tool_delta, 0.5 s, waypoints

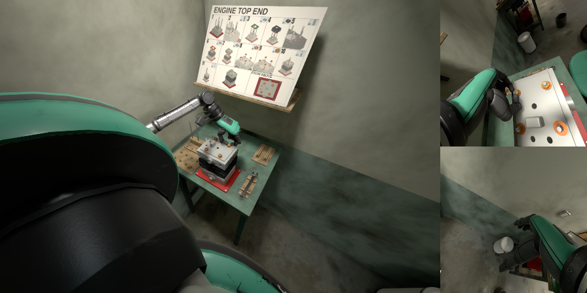R 577 147 -108, 0 100 0, 68 0 73, 96, tips 15 -12 123, 21 106 124, 4 106 125, -13 107 122, -28 104 102. L 39 455 459, 1 100 1, -96 0 29, 2, tips 21 -35 106, 18 -58 109, 7 -45 62, -10 -42 56, -22 -42 51. Base. Head 43 45. Camera 640, 0 71 70, 100 1 0

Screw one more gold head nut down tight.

R498500501500500500500 L504501502500500501498t499493496i502508496m500501501r500500500l500500500 B500500500
